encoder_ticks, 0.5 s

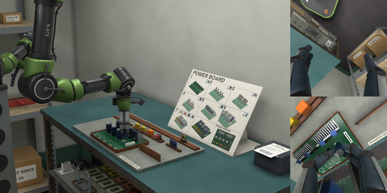R joints 9 -19 110 32 -67 121, 390 -216 84, 1 -2 -100, -73 -68 0, 14, tips 0 -15 144, 12 16 146, -12 15 146. L joints 25 -12 120 -41 -100 -105, 324 412 175, 0 0 -100, -35 94 0, 126, tips 0 75 145, 12 -74 147, -12 -74 147. Torso joints 786. Base. Camera -685 -1256 654, 73 63 -28, 65 -76 0
2149,1835,3296,2417,1290,3429,14,0,-15,144,12,16,146,-12,15,146,2332,1906,3410,1586,910,858,126,0,75,145,12,-74,147,-12,-74,147,786,0,0,2048

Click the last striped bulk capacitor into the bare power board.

2156,1838,3272,2428,1308,3429,0,0,3,136,12,-2,139,-12,-2,138,2332,1906,3410,1586,910,858,126,0,75,145,12,-74,147,-12,-74,147,786,0,0,2048
